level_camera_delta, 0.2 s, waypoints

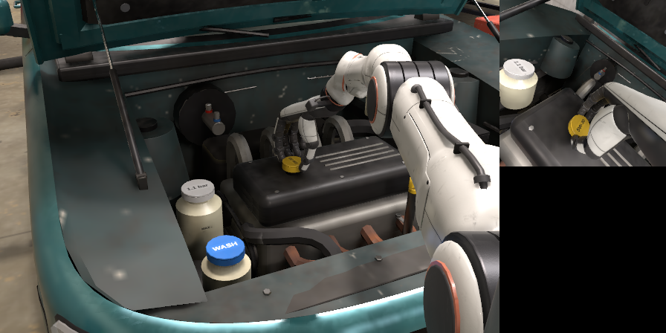R 102 581 1125, -8 100 -1, -63 -4 78, 46, tips 21 33 176, 30 102 178, 5 100 178, -18 94 173, -40 97 155. Camera 1377, -1 47 88, 100 2 0

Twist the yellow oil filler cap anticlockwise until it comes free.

R502500498500500500485t501517496i499487498m500494499r500500500l500501500
